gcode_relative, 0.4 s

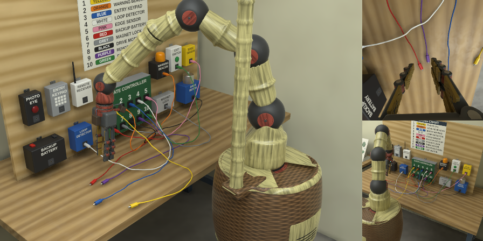R 475 409 881, -1 10 -99, -99 -13 0, 44. Base. Camera -887 1087 1733, 71 -55 -43, -61 -79 0

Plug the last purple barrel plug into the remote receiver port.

G91 G1 X-17.3 Y4.1 Z-18.0 A-0.1 B-0.3 C7.1 S44.3
